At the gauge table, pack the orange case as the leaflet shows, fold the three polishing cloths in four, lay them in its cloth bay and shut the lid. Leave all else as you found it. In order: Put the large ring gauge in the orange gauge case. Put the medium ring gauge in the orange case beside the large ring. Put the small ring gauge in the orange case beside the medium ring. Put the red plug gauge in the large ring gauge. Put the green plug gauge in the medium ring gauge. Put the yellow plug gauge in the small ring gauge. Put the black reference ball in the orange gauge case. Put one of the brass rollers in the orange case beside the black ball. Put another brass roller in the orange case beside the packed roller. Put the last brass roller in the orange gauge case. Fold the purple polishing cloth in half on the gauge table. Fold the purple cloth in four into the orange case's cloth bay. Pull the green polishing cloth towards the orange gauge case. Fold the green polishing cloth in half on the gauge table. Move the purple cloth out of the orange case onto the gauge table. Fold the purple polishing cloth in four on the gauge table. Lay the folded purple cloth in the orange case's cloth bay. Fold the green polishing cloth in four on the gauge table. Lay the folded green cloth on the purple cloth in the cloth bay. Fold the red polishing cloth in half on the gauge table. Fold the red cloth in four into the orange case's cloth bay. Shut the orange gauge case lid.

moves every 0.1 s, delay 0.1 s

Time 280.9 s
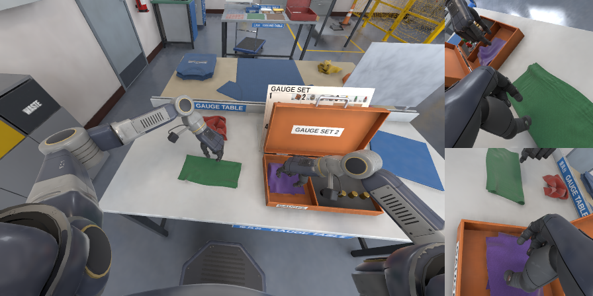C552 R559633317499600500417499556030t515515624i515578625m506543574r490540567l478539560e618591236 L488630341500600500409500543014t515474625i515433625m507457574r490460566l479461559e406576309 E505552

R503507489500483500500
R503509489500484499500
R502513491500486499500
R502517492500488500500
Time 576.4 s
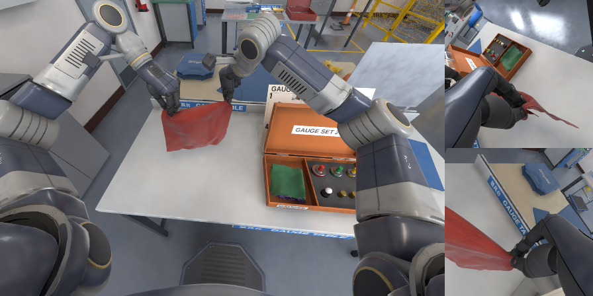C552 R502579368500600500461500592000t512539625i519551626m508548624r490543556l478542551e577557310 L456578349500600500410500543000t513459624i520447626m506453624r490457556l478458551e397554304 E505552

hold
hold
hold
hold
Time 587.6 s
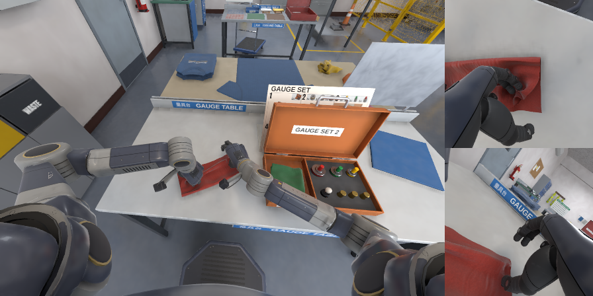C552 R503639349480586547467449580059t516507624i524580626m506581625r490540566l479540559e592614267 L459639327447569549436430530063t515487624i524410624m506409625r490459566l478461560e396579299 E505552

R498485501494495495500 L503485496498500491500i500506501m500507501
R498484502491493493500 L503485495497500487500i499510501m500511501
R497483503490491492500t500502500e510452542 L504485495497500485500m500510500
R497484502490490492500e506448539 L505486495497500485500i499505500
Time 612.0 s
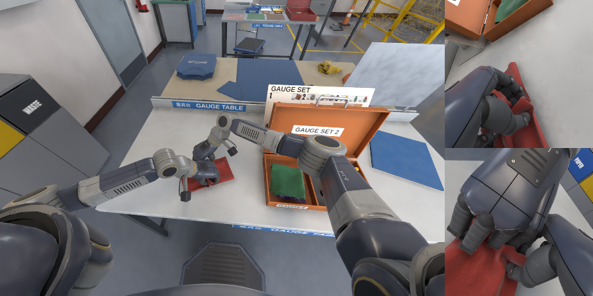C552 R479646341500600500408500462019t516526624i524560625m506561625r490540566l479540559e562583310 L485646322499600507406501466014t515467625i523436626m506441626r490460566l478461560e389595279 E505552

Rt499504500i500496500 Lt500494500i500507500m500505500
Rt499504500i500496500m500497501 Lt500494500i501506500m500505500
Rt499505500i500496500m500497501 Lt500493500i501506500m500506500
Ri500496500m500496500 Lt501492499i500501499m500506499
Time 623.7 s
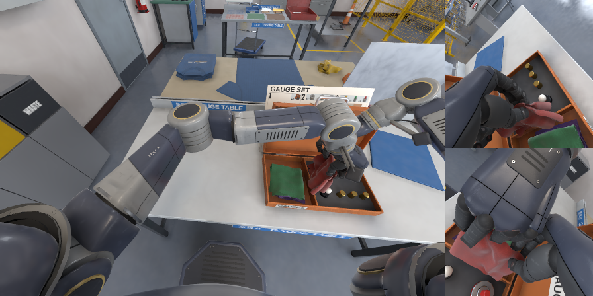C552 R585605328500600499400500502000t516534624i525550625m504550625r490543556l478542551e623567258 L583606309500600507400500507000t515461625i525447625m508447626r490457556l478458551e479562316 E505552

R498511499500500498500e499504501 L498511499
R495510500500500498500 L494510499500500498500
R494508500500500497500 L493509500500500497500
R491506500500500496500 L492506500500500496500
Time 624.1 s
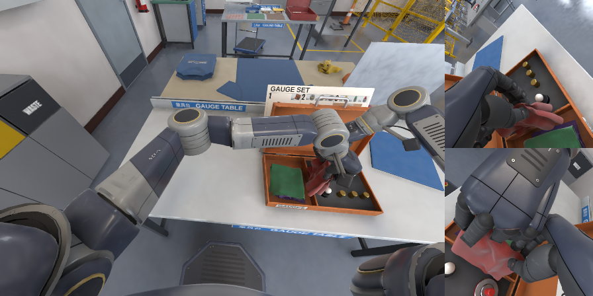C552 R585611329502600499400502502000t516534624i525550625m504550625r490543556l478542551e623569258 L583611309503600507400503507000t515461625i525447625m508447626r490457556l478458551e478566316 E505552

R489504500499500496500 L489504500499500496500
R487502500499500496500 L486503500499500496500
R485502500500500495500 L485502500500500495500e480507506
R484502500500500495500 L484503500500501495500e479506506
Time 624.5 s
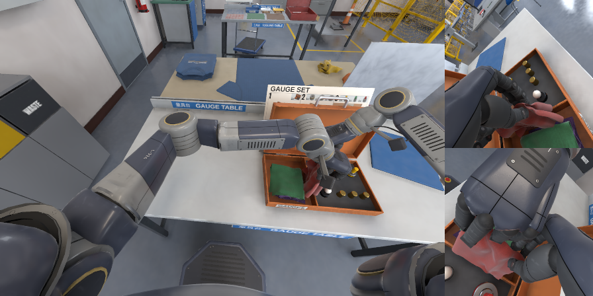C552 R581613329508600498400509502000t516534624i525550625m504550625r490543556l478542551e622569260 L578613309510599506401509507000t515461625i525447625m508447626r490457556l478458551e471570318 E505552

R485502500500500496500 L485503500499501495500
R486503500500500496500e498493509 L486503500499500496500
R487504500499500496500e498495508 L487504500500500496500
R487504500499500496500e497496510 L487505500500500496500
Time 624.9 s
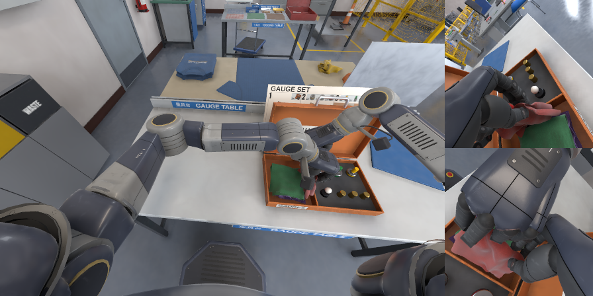C552 R575614329515599497401515502000t516534624i525550625m504550625r490543556l478542551e622567263 L573614310517598506402516507000t515461625i525446625m508447626r490457556l478458551e462573320 E505552

R488504500500500496500e497498509 L488505500499500496500
R488504501500500496500 L488505500499500496500
R488505500500500496500 L488505500500500496500
R489506500500500496500 L488506500500500496500
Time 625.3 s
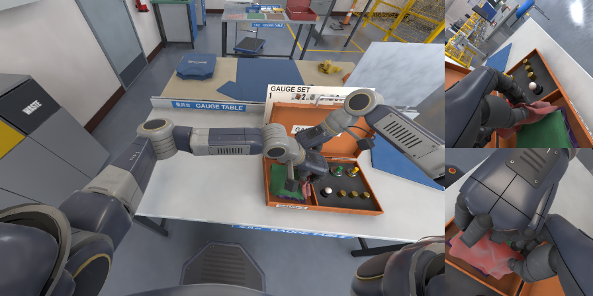C552 R570616330521598496402521502000t516534624i525550625m504550625r490543556l478542551e620566267 L568617310523597505403523507000t515461625i525446625m508447626r490457556l478458551e455578320 E505552

R490505500500500497500 L490506500499500497500
R493503500500500498500 L494503499
L497500499500500499500
hold
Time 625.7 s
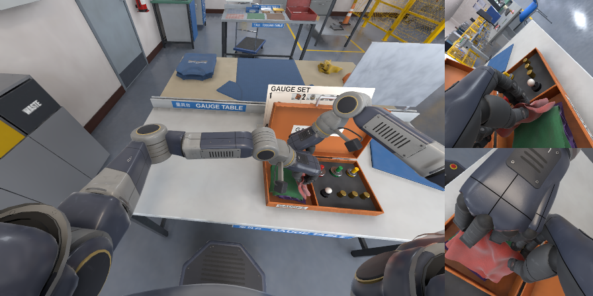C552 R567619330525597496403525502000t516534624i525550625m504550625r490543556l478542551e619566270 L565619310527596504404526507000t515461625i525446625m508447626r490457556l478458551e449582319 E505552

hold
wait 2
R498499499
L498499499
R498499499
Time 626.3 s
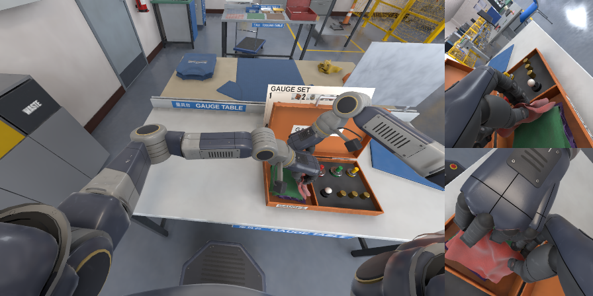C552 R567619330525597496403525502000t516534624i525550625m504550625r490543556l478542551e619566270 L565619311527596504404527507000t515461625i525446625m508447626r490457556l478458551e449582319 E505552

hold
hold
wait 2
R497501500500500498500 L496501499500500499500
R494503500500500497500 L493503500500500498500
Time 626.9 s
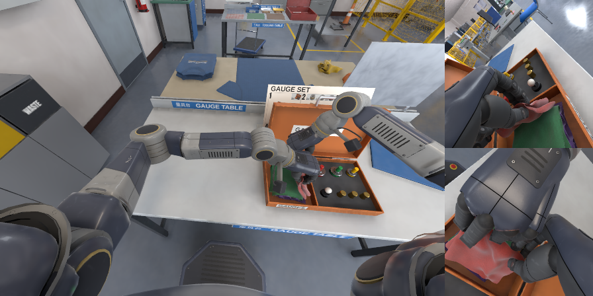C552 R567618330525597496403525502000t516534624i525550625m504550625r490543556l478542551e619566270 L565619311527596504404527507000t515461625i525446625m508447626r490457556l478458551e449582319 E505552

R491505501500501496500 L491505501500500496500
R490506501500501495500 L490507501500500495500
R490507501499500495500 L490508502500500495500
R490508501499500495500 L490507501499500495500
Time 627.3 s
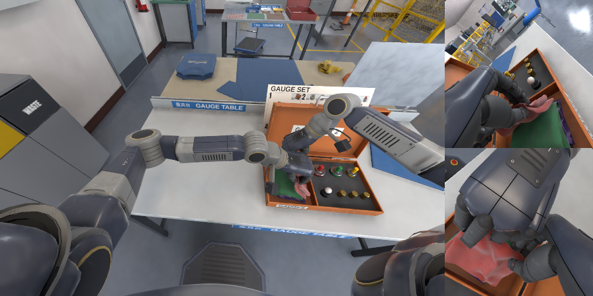C552 R564621331531595496405531503000t516534624i525550625m504550625r490543556l478542551e618565273 L562621311532595504405532507000t515461625i525447625m508447626r490457556l478458551e443586318 E505552

R490508501500500495500e493495513 L490508500499500496500
R490507501500500495500 L490508500500500496500
R491507500500500495500 L491508500500500495500
R491509500500500495500 L491509500499500495500
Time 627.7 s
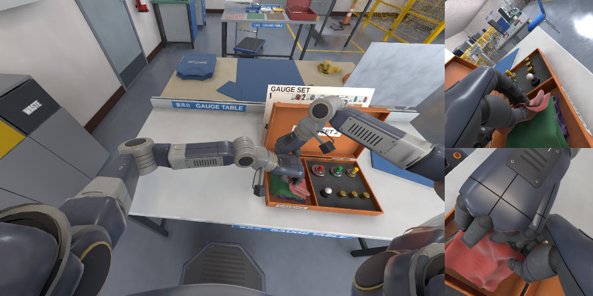C552 R560625332538592495408538502000t516534624i525549625m504550625r490543556l478542551e615564279 L558625312538592503408538506000t515461625i525447625m508447626r490457556l478458551e437592315 E505552

R491509500500500495500 L491509500499500495500e487509493
R492509500499500495500 L491509500500500495500
R492509500499500495500 L492509500500500495500
R493509500500500495500 L493509500499500495500
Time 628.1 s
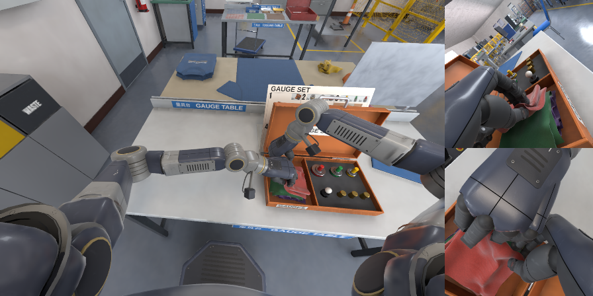C552 R557629332545589494411545502000t516534624i525549625m504550625r490543556l478542551e612563284 L555629312545589503411545506000t515461625i525447625m508447626r490457556l478458551e431596311 E505552

R494508500500500496500 L494509500499500495500
R495507500500500496500 L495508499500500496500
R496506499500500497500 L497506499500500497500
R498504499500500498500 L498504499500500498500
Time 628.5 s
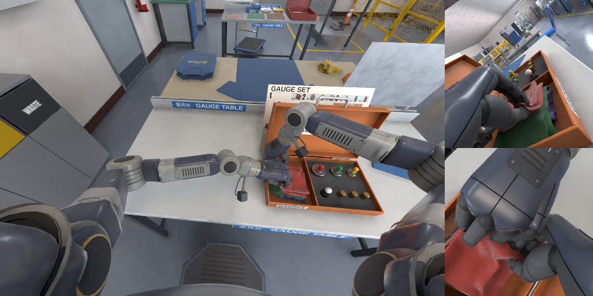C552 R555632332551586493414551502000t516534624i525549625m504550625r490543556l478542551e608564288 L553632313552585502415552506000t515461625i525447625m508447626r490457556l478458551e427602306 E505552

R499502499 L499501499500500499500
L499500499
hold
hold
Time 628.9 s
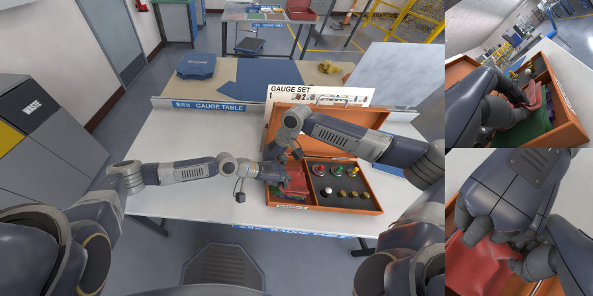C552 R555634332552585493415553502000t516534624i525549625m504550625r490543556l478542551e607564289 L552634313554584501416553506000t515461625i525447625m508447626r490457556l478458551e427604304 E505552

R500499499 L500499499
R501499499 L501499499
R502499499499499499500 L502500498
R502499499 L503500498
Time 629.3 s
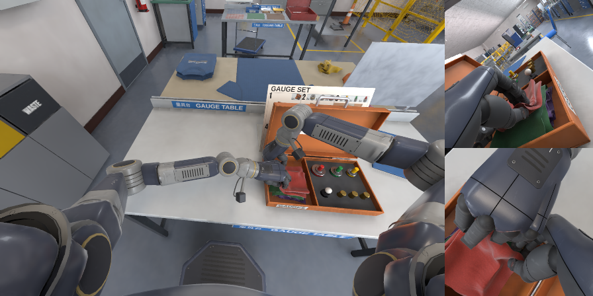C552 R555634332553585493415553501000t516534624i525549625m504550625r490543556l478542551e608564289 L553634313553585501416553506000t515461625i525447625m508447626r490457556l478458551e427604304 E505552

R502499499500500500500 L502499499
R502500499 L502499499
R501500499e500498500
Re499498501 L501499498500500499500
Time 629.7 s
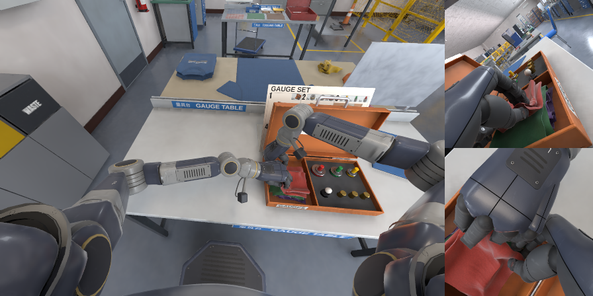C552 R556634332553585493415553501000t516534624i525549625m504550625r490543556l478542551e608564288 L554634313553585501415553506000t515461625i525447625m508447626r490457556l478458551e428604305 E505552

Le501499501
hold
hold
hold
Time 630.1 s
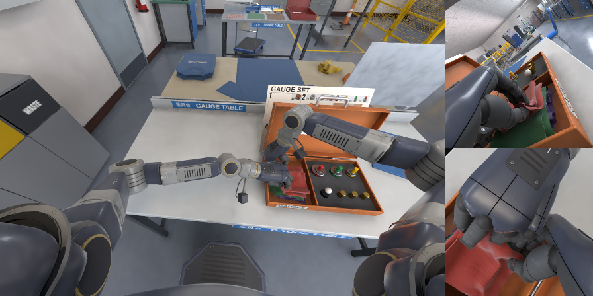C552 R557634332553585493415553501000t516534624i525549625m504550625r490543556l478542551e608564288 L554634313554584501416554506000t515461625i525447625m508447626r490457556l478458551e428603305 E505552

R500499499
hold
R500499499
R500499499
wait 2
Ri496490496 Lt503473489
Rt500516494i497496498m502496497r500499502l500499501 Lt502482493i497505498m497507496r500501502l500501501
Rt499503498i499508500m501508499r500499504l501498503 Lt501499497i499494499m498495498r500501504l500501503
Rt499493500i501516501m502517501r501497507l501498507 Lt500511499i500487500m498487499r500504507l501503506
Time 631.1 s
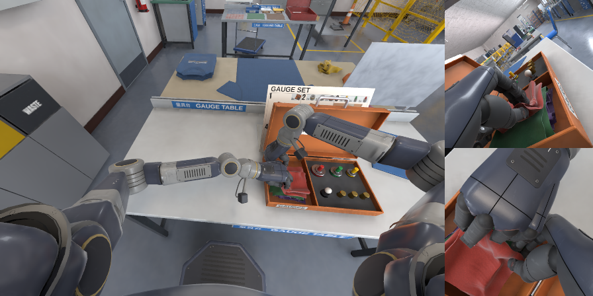C552 R557634332553585493415553501000t516534624i525550625m504550625r490543556l478541551e608564288 L554634313554584501416554506000t515461625i525446625m508447626r490457556l478458551e428603305 E505552

Rt498490501i500517500m501517501r500498508 Lt501514499i500487500m500486499r500502508l501502507
Lt500514501i500490501m500489501
Rm501504500l500500502 L499499500t500506500i500496500m500496500
R499499499500499501500t500499500i500501500 L499498500500500501500l500500501
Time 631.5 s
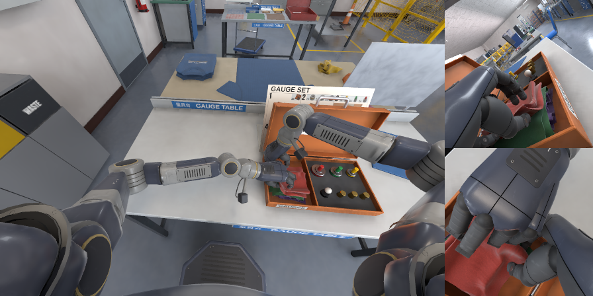C552 R557634332553585493415553501025t515527624i524567625m506567625r490540565l479539558e608564288 L554634312554584501416554506024t515472624i524433625m506433625r490460565l479461558e428603305 E505552

R497498499501499503500m500499500r500500501l500500501 L497497499500500503500i500501500r500500501l500500501
R495496500501500504500i500499500 L496496498501500504500
R494494500501500506500 L494495498501500506500
R493493500501500508500 L493493499501500508500e500480514
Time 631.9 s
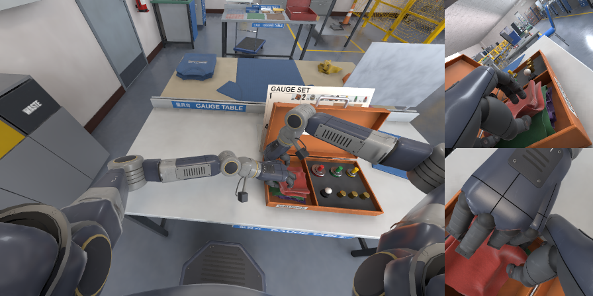C552 R556633332550587494413550501027t515526624i524568625m507567625r490540566l478539559e609565287 L553633313551586502414551506026t515474624i524433625m506432625r490460566l478461559e428600307 E505552

R493491501501500509500e505502494 L493490499501500509500e502477515
R494488501501500510500 L493488499501500510500
R495485501501500510500 L494485498501500510500
R496484500501500510500 L496484497501500510500
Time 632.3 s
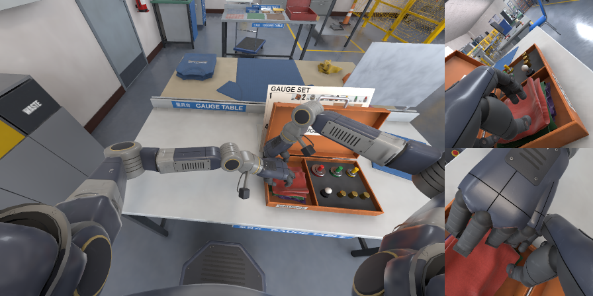C552 R553630333537593495407537501026t515526624i524567625m506567625r490540566l478539559e611566284 L550630313539592503408538506026t515474624i524433625m506432625r490460566l478461560e429591313 E505552

R498484500501500509500 L498483497501500509500
R500484501501500508500 L500482497501500508500
R501483502501500507500 L500481496501500508500
R501483502501500507500 L500481496501500507500
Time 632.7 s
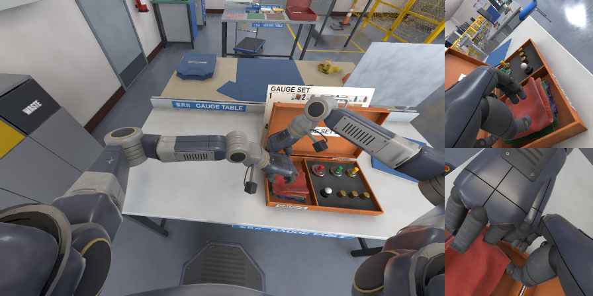C552 R551623334524597497403524502026t515526624i524567625m506567625r490540566l478539559e614568280 L549623312525597504403525507026t515474624i524433625m506432625r490460566l478461560e433582318 E505552

R500483502501500506500e503498497 L500483496501501506500e511480507
R501482501500501505500e502496497 L500485496501500505500e510479507
R502482500500501505500e503497496 L497487495500499505500e507484504
R503482499501501504500 L494489495500499504500
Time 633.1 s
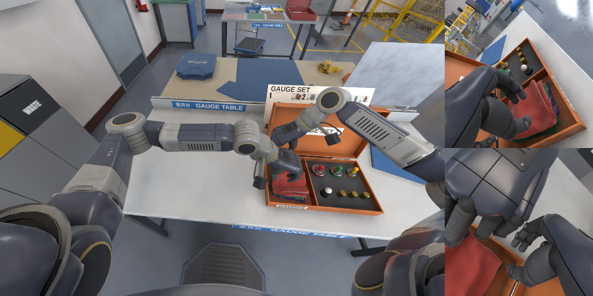C552 R552615335514599498401514502026t515526624i524567625m506567625r490540566l478539559e615567277 L549615311516599506401515507026t515474624i524433625m506432625r490460566l478461560e438573322 E505552

R506482498501503504500 L490490496500498504500
R509482497501504504500 L485490497499497504500
R513481496501505503500 L481491496499497504500
R516481495501506503500 L478492496499496504500
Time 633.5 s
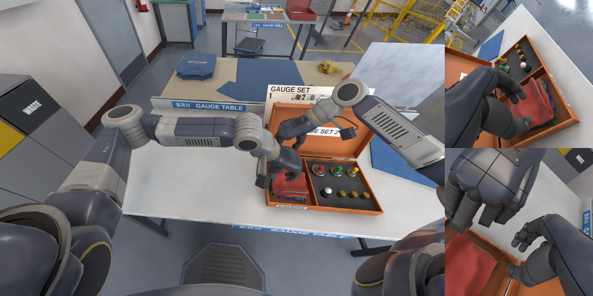C552 R554608335507600499400507506026t515526624i524567625m506567625r490540566l478539559e617567273 L544611309509599505400509504026t515474624i524433625m506432625r490460566l478461560e437568322 E505552

R518481495501507503500e508494483 L474492497499494503500e481491498
R520481495500508503500e508492483 L470493497498494503500e476491496
R522480494500510502500 L467494497498494503500e473494494
R524480494501510501500 L465495497498493503500e470496492
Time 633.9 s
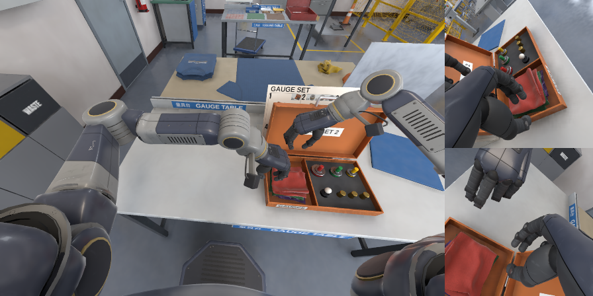C552 R564598333502600499402502519026t515526624i524567625m506567625r490540566l478539559e622564263 L531607308503600503400503495026t515474624i524433625m506432625r490460566l478461560e426564321 E505552

R526480494501510501500 L462497497497492502500e467498488
R525481494500510501500 L464498497497492502500e466498487
R515488495500507501500 L477499498e480501491
Le494502497
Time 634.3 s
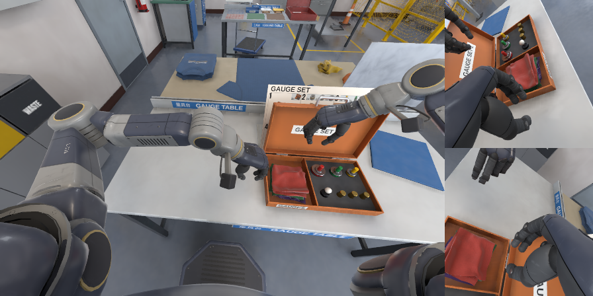C552 R575590331500600500406500534026t515526624i524567625m506567625r490540566l478539559e625561255 L516606307500600500401500483026t515474624i524433625m506432625r490460566l478461560e413563316 E505552

R500500500 L499500499500500500500
hold
hold
hold
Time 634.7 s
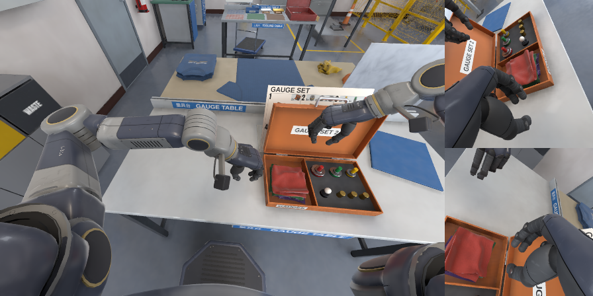C552 R576591331500600500406500535026t515526624i524567625m506567625r490540566l478539559e624562255 L515607307500600500401500483026t515474624i524433625m506432625r490460566l478461560e413564315 E505552

hold
R498499498
hold
R498499499
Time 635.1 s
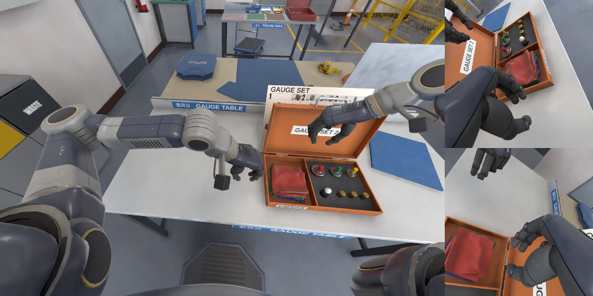C552 R575590330500600500406500535026t515526624i524567625m506567625r490540566l478539559e624562255 L515607307500600500401500483026t515474624i524433625m506432625r490460566l478461560e413564315 E505552

hold
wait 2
R501494501500503500500t500499500i500501500m500501500
R504488503500507500500
R506484504500512500500
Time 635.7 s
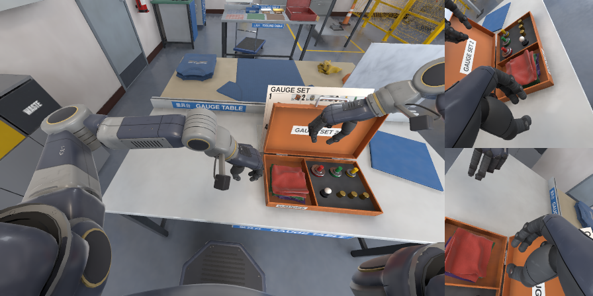C552 R576589331500600500407500538027t515526624i524568625m506568625r490540566l478539559e624561255 L515607307500600500401500483026t515474624i524433625m506432625r490460566l478461560e413564315 E505552

R507481506500514499500
R507480507500515499500
R507481508500515500500
R508483509500515500500e500486497
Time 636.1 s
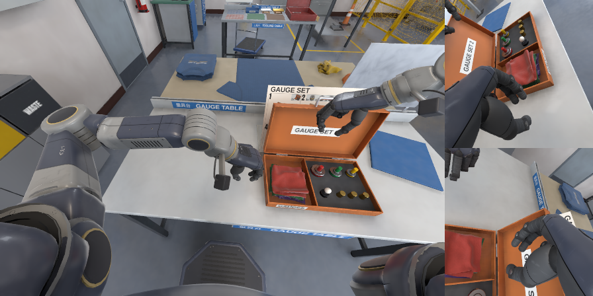C552 R579581334500600500418500557028t515525624i524568625m506568625r490540566l478539559e625556254 L515607307500600500401500483026t515474624i524433625m506432625r490460566l478461560e413564316 E505552

R508485510500515500500e499484499
R507487509500515500500e499486498
R507489509501515499500e499488499
R507491510501514500500e499490499
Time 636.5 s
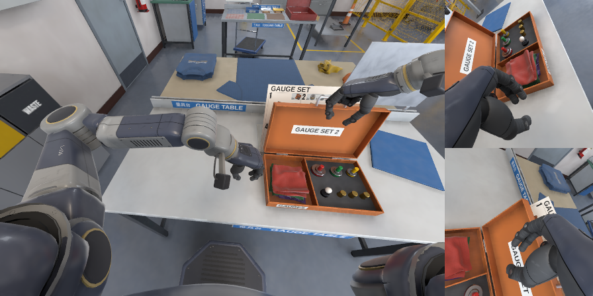C552 R583574339500600499433500574028t515525624i524568625m506568625r490540566l478539559e625549252 L515606307500600500401500483026t515474624i524433625m506432625r490460566l478461560e413564316 E505552

R507492510502514500500
R508493510503514500500
R508493510504514500500
R507494510505514500500
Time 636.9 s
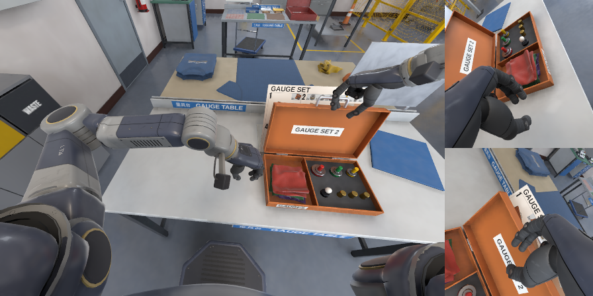C552 R587571344500600503451498587028t515525624i524568625m506568625r490540566l478539559e624545251 L515606307500600500401500483026t515474624i524433625m506432625r490460566l478461560e413564316 E505552

R507494511505514500500
R507494512506514501500
R507495512506514501500e501504500
R507496513506514501500e500504504
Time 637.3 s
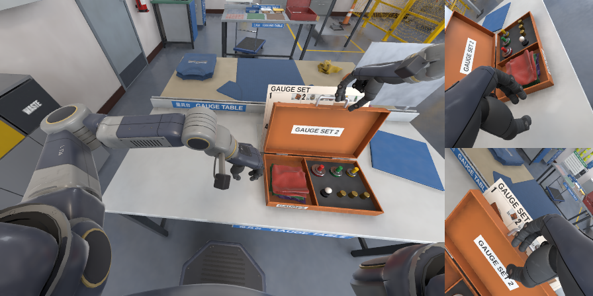C552 R591569350500599511471490595028t515525624i524568625m506568625r490540566l478539559e624543250 L515606307500600500401500483026t515474624i524433625m506432625r490460566l478461560e413564316 E505552

R506497516506514501500
R506498518506514501500
R505499519506514501500e499502510
R504505520505512501500e499510516
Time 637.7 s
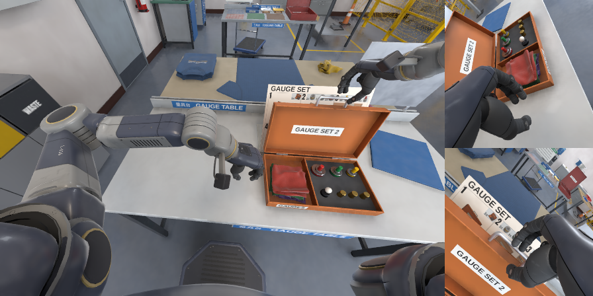C552 R594567358502598519492481598028t515525624i524568625m506568625r490540566l478539559e624543252 L515606307500600500401500483026t515474624i524433625m506432625r490460566l478461560e413564316 E505552

R504510521504510502500e499511515
R504510517504508502500
R502507512503506501500
R500503505
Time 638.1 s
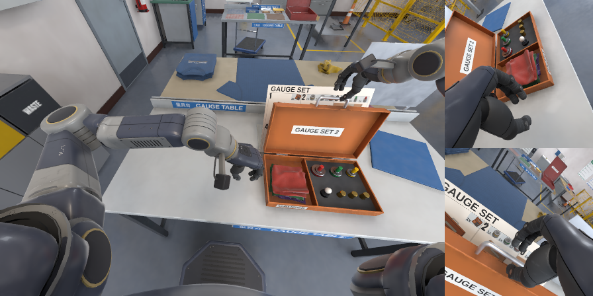C552 R596572367502597525507475597028t515525624i524568625m506568625r490540566l478539559e623547257 L515606307500600500401500483026t515474624i524433625m506432625r490460566l478461560e413564315 E505552

R499500500
hold
hold
R499501500
R499503501
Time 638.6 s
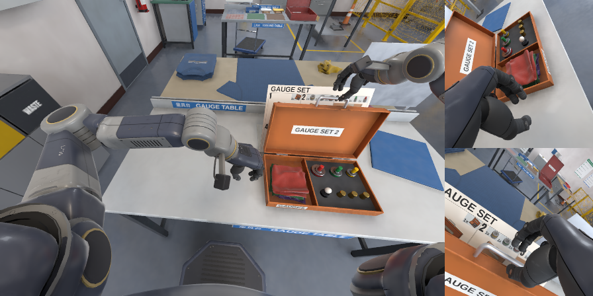C552 R596572368502597525508475596028t515525624i524568625m506568625r490540566l478539559e623548258 L515606307500600500401500483026t515474624i524433625m506432625r490460566l478461560e413564316 E505552

R499506501
R499507501
R499508501
R499508501501501500500
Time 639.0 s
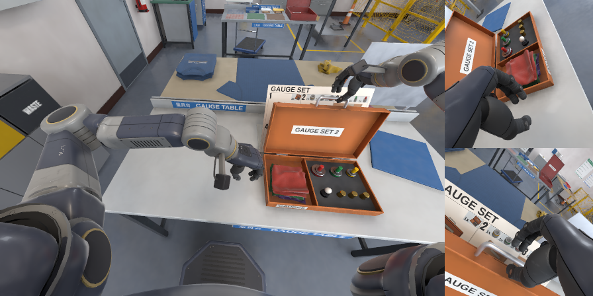C552 R597575369502597525508475596028t515525624i524568625m506568625r490540566l478539559e623549259 L515606307500600500401500483026t515474624i524433625m506432625r490460566l478461560e413564315 E505552

R499507501
R499507501
R499507501
R499506501
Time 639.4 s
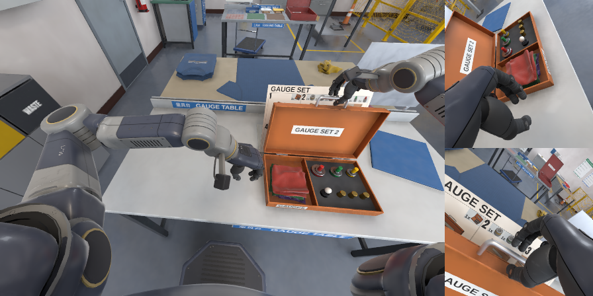C552 R596579370502597526509474596028t515525624i524568625m506568625r490540566l478539559e623551259 L515606307500600500401500483026t515474624i524433625m506432625r490460566l478461560e413564316 E505552

R499504501
R499502500
R499500499500500499500
hold
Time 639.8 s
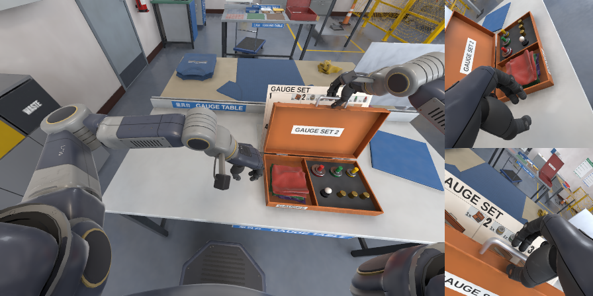C552 R596581370502597526509474596028t515525624i524568625m506568625r490540566l478539559e623553260 L515606307500600500401500483026t515474624i524433625m506432625r490460566l478461560e413564315 E505552

R499499499
hold
Rt500505500i500496500m500496500
Rt500506500i500495500m500495500
Rm500495500
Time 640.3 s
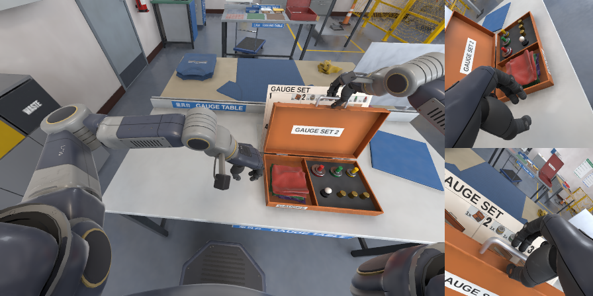C552 R597581370503597526509474596022t515528625i524565625m506565625r490540566l478539559e623553260 L515606307500600500401500483026t515474624i524433625m506432625r490460566l478461560e413564315 E505552

Rt500505500i500495500m500495500
Rt500505500i500495500m500495500
Ri500495500m500495500
Rt500505500i500495500m500495500
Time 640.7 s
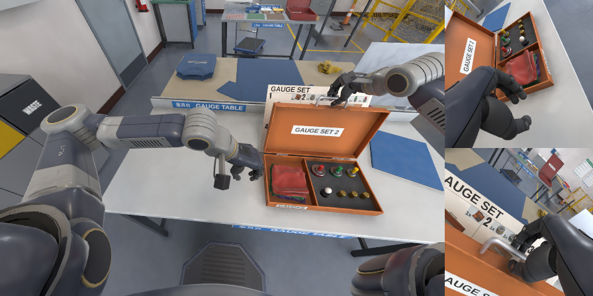C552 R597581370503597526509474596010t515534625i524560625m506559625r490540566l478539559e623553260 L515606307500600500401500483026t515474624i524433625m506432625r490460566l478461560e413564316 E505552

Rt500505500i500495500m500495500
Rt500505500i500495500m500495500
Rt500505500i500494500m500494500
Rt500502499i499499499m500499499
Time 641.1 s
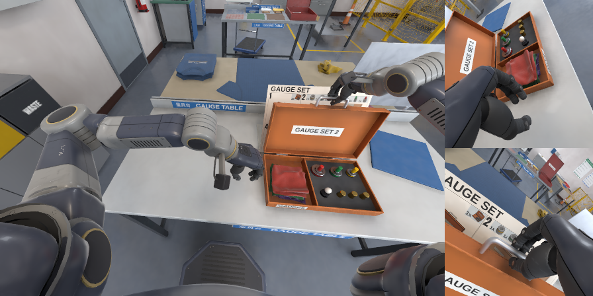C552 R597581370503597526509474596002t515538625i524555626m506554626r490540566l478539559e623553260 L515606307500600500401500483026t515474624i524433625m506432625r490460566l478461560e413564316 E505552

Rt501506498i499498499m500499499r500500499l501500499
Rt501510496i498497498m499498498r500500497l501500497
hold
Rt501510497i499497499m500497499r500500497
